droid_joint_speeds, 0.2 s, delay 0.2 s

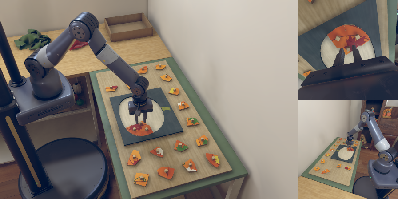R joints 51 54 78 0 48 60, 382 -393 864, 0 0 -100, -94 35 0, 27. Torso joints 540. Base. Camera -106 -1264 1915, 39 63 -67, 85 -53 0

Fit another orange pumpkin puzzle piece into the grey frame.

[0.43, 0.12, -0.28, 0.00, 0.16, -0.19, 0.76, 0.000, 0.000, 0.000, 0.00]
